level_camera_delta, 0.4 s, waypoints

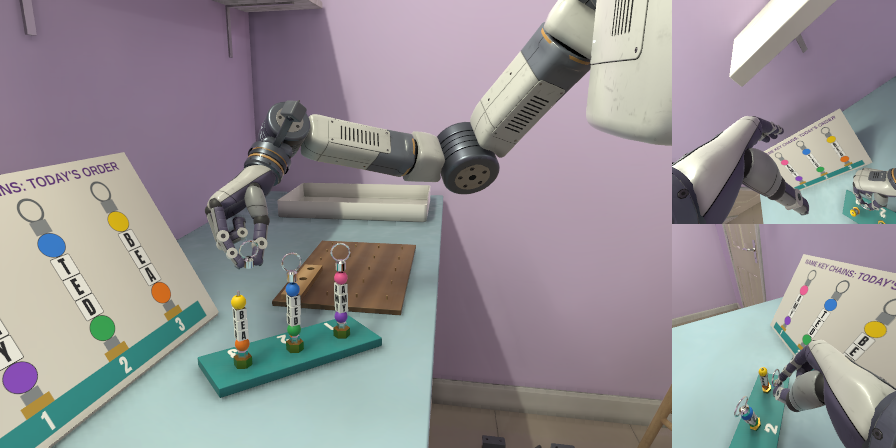R -123 221 663, 25 82 -51, -90 1 -43, 1, tips 15 36 125, 16 60 126, 6 44 65, -10 42 58, -22 41 52. L -215 -132 642, 0 100 0, 98 0 -21, 96, tips 15 12 123, 21 -106 124, 4 -106 125, -13 -107 122, -28 -104 102. Camera 364, 0 26 97, 100 2 0

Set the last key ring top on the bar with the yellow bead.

R474503460486486493499t501508498i501492497m500500500r499500499l500500500 L500500500500500500500
